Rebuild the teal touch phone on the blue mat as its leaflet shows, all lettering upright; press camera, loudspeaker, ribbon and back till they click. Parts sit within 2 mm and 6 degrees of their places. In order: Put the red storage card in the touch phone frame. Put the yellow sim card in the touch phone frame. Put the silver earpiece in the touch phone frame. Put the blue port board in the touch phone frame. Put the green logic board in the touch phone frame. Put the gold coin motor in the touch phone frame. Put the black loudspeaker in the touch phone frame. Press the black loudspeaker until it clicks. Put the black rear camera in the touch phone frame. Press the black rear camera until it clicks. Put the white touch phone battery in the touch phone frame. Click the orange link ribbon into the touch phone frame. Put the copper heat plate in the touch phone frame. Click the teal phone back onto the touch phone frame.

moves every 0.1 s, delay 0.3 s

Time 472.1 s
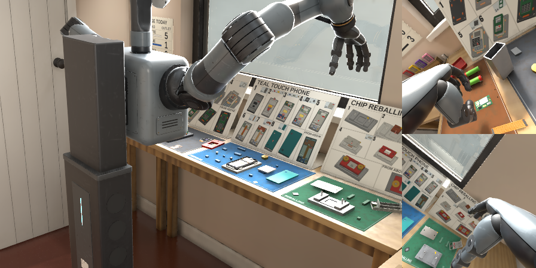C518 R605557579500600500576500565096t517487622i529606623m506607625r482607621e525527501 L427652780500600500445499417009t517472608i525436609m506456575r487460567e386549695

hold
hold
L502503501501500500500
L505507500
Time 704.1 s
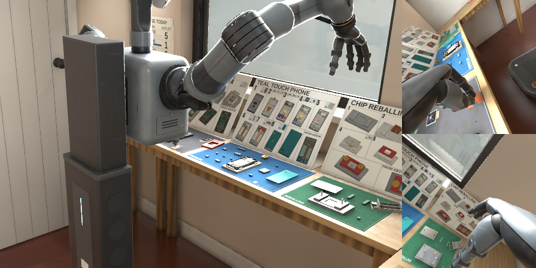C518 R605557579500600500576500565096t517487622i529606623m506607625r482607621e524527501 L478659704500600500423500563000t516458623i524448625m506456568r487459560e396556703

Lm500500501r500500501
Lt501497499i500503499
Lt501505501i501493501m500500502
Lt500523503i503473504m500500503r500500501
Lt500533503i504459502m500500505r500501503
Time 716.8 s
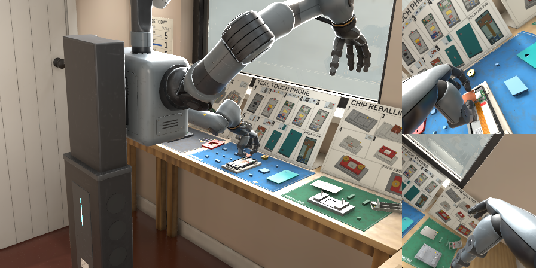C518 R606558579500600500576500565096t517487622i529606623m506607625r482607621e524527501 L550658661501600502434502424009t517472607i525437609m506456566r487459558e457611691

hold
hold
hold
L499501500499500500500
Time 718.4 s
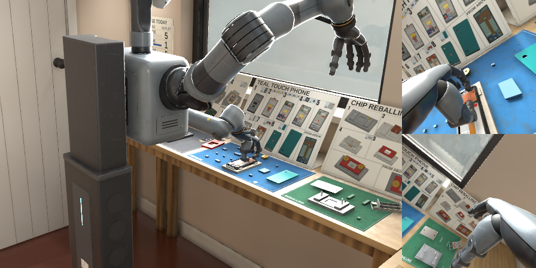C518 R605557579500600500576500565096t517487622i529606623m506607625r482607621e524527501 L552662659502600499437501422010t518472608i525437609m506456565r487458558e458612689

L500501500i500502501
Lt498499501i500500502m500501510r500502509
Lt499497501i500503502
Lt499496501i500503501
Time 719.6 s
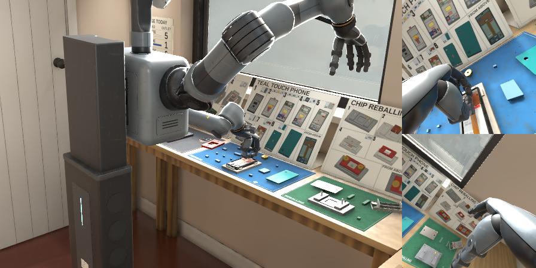C518 R606558579500600500576500565096t517487622i529606623m506607625r482607621e524527501 L551659660502600500437501422000t517462608i524449609m506456575r487460566e458612689

L493491502i500505497m500500497r500500497
Li500503498m500500497
Lt500498499i500502499m500500497r500500497
Lm500500497r500500497
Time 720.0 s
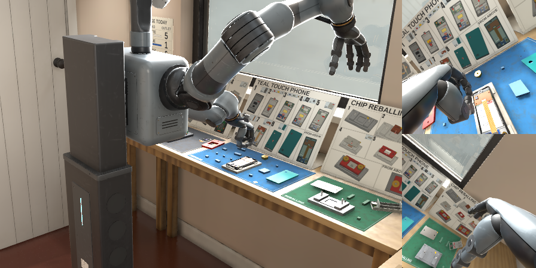C518 R605557579500600500576500565096t517487622i529606623m506607625r482607621e524527501 L545649661502600499437501422000t517461607i524450609m506456573r487460566e455610693

Lr500499498
Lt500503504i500496504m500500499r500499500
L500501498499500501500t500518513i502480513m500500503r500500503
L499501497498500502500t499528515i503466515m500500505r500501505e502498501
L499501496497500503500t500531511i503467510m500500505
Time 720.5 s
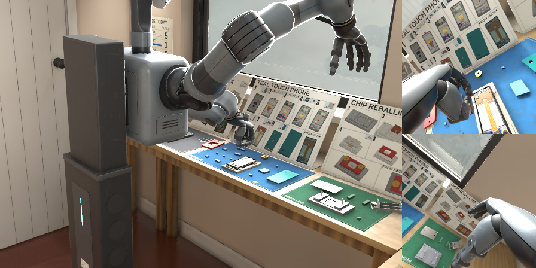C518 R605557579500600500576500565096t517487622i529606623m506607625r482607621e524527501 L545649661502600500437501422000t517461607i524450609m506456569r487459561e454610693

L499501496497500503500
L499501496496500503500
L499501496497500503500
L499501496497500503500
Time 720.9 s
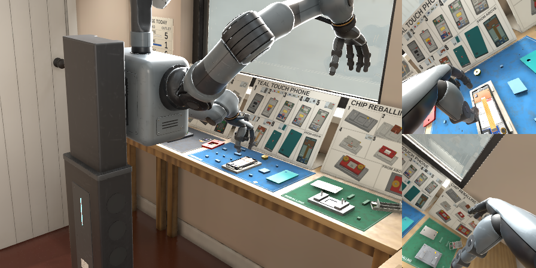C518 R605557579500600500576500565096t517487622i529606623m506607625r482607621e524527501 L545649660499600497437497422034t516487623i527418625m506456574r487460566e455610693

L499502497497500503500
L499502497497500502500
L499501497498500502500
L499501497498500502500
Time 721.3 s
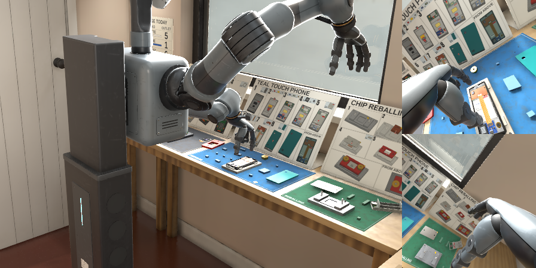C518 R605557579500600500576500565096t517487622i529606623m506607625r482607621e524527501 L544650658495600492438490422047t517497624i527410625m506456575r487460566e456611692

L500501497498500502500
L499502496497500503500
L499502497
L499502498498500502500
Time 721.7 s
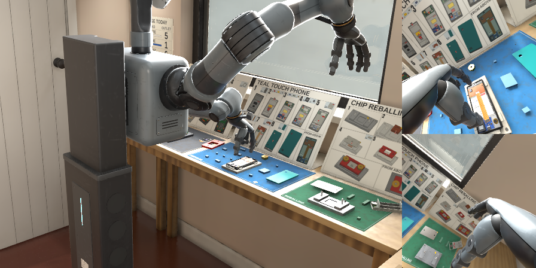C518 R605557579500600500576500565096t517487622i529606623m506607625r482607621e524527501 L544651656492599488438485423047t516497624i527410625m506456575r487460566e456611691

L499501498498500502500
L500501498498500502500
L500502498
L500502497498500501500
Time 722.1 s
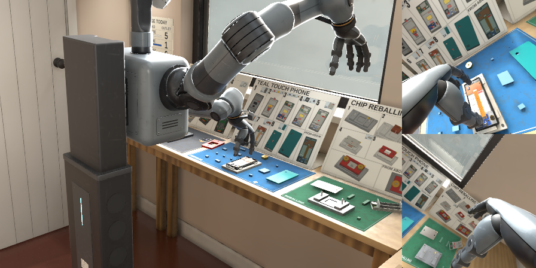C518 R605557579500600500576500565096t517487622i529606623m506607625r482607621e524527501 L544651655488598485439481424047t516497624i527410625m506456575r487460566e457612690

L499501497498500501500
L499501498499500501500
L499501499499501501500
L500502499
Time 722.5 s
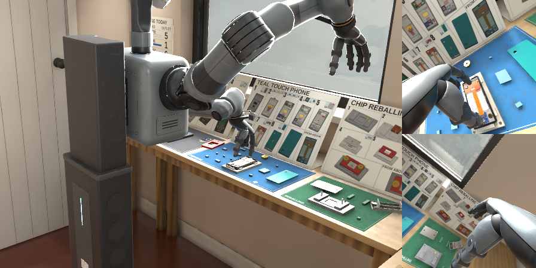C518 R605557579500600500576500565096t517487622i529606623m506607625r482607621e524527501 L544652654486597482439477424047t516497624i527410625m506456575r487460566e458612690

L500501499499500501500
L500501499
L500501500
hold
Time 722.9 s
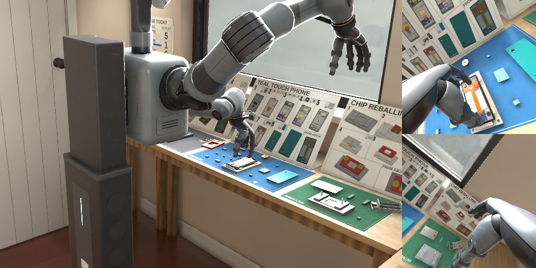C518 R605557579500600500576500565096t517487622i529606623m506607625r482607621e524527501 L543653653485597480439475425047t516497624i527410625m506456575r487460566e458612690

L499502500
L499503500
L500502500
hold
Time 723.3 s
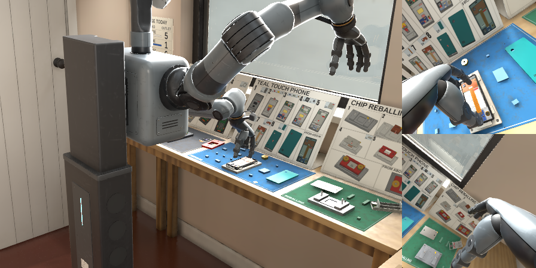C518 R605557579500600500576500565096t517487622i529606623m506607625r482607621e524527501 L543653653484597480439474425047t516497624i527410625m506456575r487460566e458613689

L500500500
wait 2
L500501501
L499501501
L499501501
L500501500
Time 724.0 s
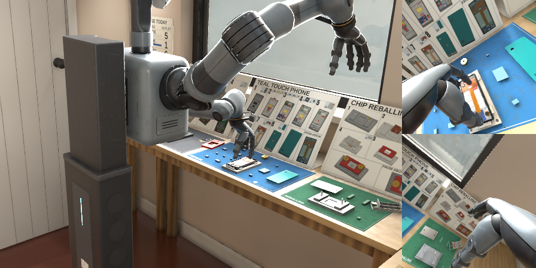C518 R605557579500600500576500565096t517487622i529606623m506607625r482607621e524527501 L543654653484597480439474425047t516497624i527410625m506456575r487460566e458613689

L500502500
L500502500
hold
L500501500
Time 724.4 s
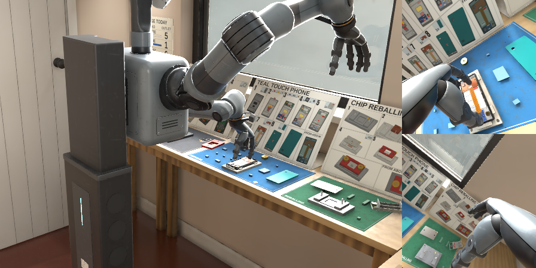C518 R605557579500600500576500565096t517487622i529606623m506607625r482607621e524527501 L543655653484597480439474425047t516497624i527410625m506456575r487460566e457613689

L500500500
Li500499500
hold
hold
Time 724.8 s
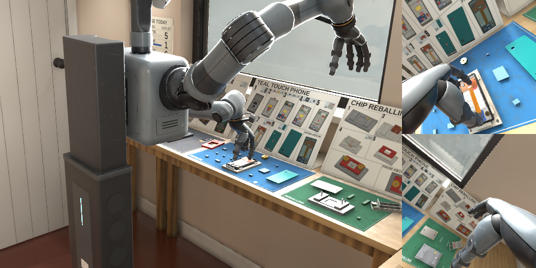C518 R605557579500600500576500565096t517487622i529606623m506607625r482607621e524527501 L543655653484597480439474425047t516497624i527411625m506456575r487460566e457613689

hold
hold
hold
hold
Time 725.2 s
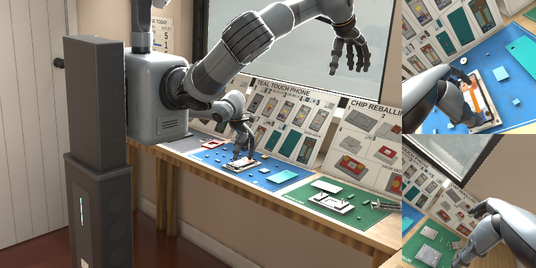C518 R605557579500600500576500565096t517487622i529606623m506607625r482607621e524527501 L543655653484597480439474425047t516497624i527410625m506456575r487460566e457613689

Li500499500
L500501500500499501500
hold
L500501500500498500500
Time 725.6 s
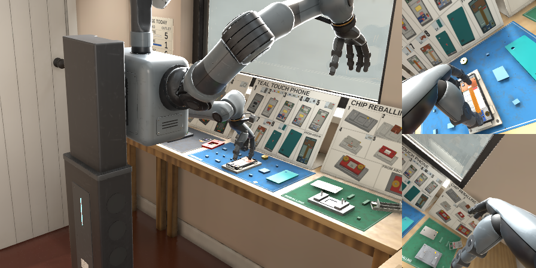C518 R605557579500600500576500565096t517487622i529606623m506607625r482607621e524527501 L543655653484597480439474425047t516497624i527410625m506456575r487460566e457613689

L501501500500498500500
L501501501500498500500
L501501501500498500500
L501501500500498500500
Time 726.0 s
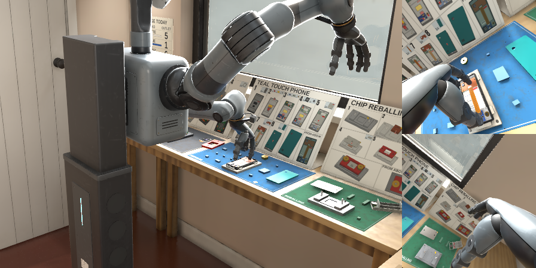C518 R605557579500600500576500565096t517487622i529606623m506607625r482607621e524527501 L543655653484597480441474424047t516497624i527410625m506456575r487460566e458613689

L501501500500498500500
L501501500500498501500
Li500498499
hold
